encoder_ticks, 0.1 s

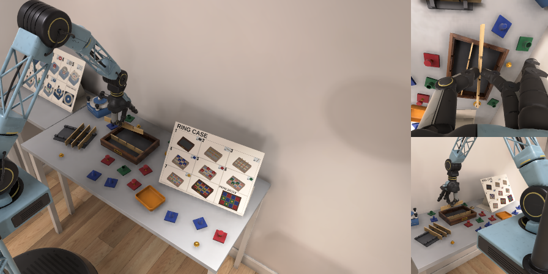R joints 3 33 8 110 -4 32 -6, 698 57 928, 8 5 -100, 97 24 9, 0, tips 0 -11 175, 30 103 173, 0 10 177, -30 103 173. Torso joints 507. Camera -209 -905 1987, 67 35 -65, 54 -83 11
2077,2420,2143,3304,2003,2416,1976,0,0,-11,175,30,103,173,0,10,177,-30,103,173,507

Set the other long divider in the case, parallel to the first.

2069,2453,2099,3278,2021,2399,2050,0,0,6,166,30,108,170,0,-17,163,-30,108,170,507
